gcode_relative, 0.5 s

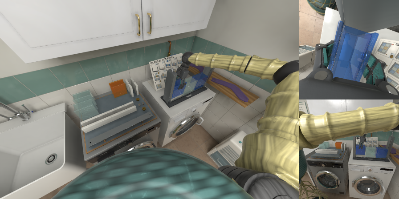R 762 -345 1031, -6 15 -99, 93 37 0, 80. Base. Head -8 48. Camera 130 -13 1592, 66 -9 -75, -14 -99 0

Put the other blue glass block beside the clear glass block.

G91 G1 X-2.3 Y5.6 Z-30.2 A0.0 B0.0 C0.0 S69.9
